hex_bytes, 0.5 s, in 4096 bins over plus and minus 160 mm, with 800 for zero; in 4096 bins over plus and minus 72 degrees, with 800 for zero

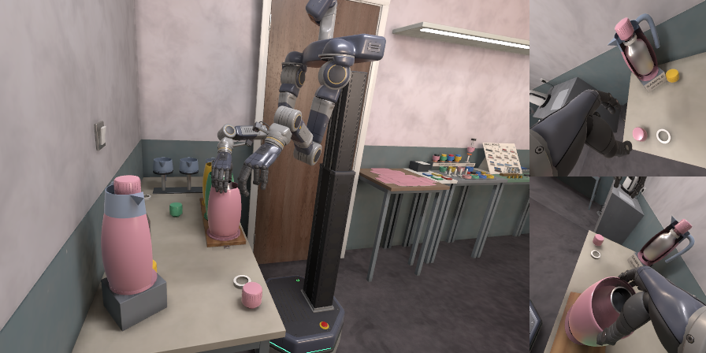R -131 395 1135, 8 100 -3, -6 -3 -100, 96, tips 17 -16 121, 21 106 124, 4 108 125, -13 105 122, -28 100 105. L -11 284 808, 0 100 0, 67 0 74, 64, tips 15 -7 124, 24 -86 125, 7 -86 125, -10 -40 66, -21 -39 60. Base. Camera 635, 2 29 96, 100 -8 0

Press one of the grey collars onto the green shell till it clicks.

7D181B81D7B27DFC0D07D7EE7E77FF8028117FE8008008008008008008008008008028047FE800800800550800800800800800800800800800800800800800800800800800800
